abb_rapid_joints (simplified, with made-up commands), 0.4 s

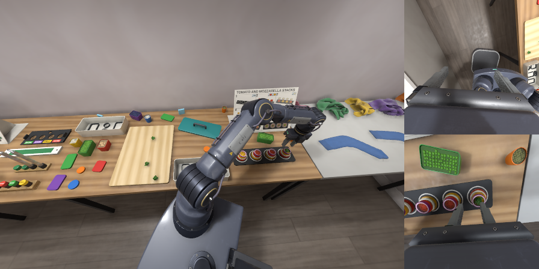R joints 118 53 -38 48 47 75 -80, -326 -652 871, 0 0 -100, -93 -36 0, 40. L joints 68 -13 66 81 -8 103 -5, 333 270 1249, 0 0 -100, 0 -100 0, 110. Torso joints 517. Base. Head -70 52. Camera -6 -72 1524, 21 -58 -79, -94 -34 0
T_ROB_R: MoveAbsJ [118.5,53.2,-37.9,48.2,46.9,75.0,-79.8], v10, fine, tool0;
T_ROB_R: g_MoveTo 39.6;
T_ROB_L: MoveAbsJ [68.1,-13.4,65.7,81.4,-8.0,103.0,-4.8], v10, fine, tool0;
T_ROB_L: g_MoveTo 110.0;
Set_torso [517.0];
Set_base [0.0,0.0,0.0];
Set_head [-70.1,52.0];

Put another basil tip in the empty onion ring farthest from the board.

T_ROB_R: MoveAbsJ [102.8,39.4,-43.0,69.2,43.2,69.5,-78.5], v300, fine, tool0;
T_ROB_L: MoveAbsJ [68.2,-13.4,65.8,81.3,-8.0,103.1,-4.8], v10, fine, tool0;
Set_base [0.0,0.1,0.0];
Set_head [-70.0,51.9];
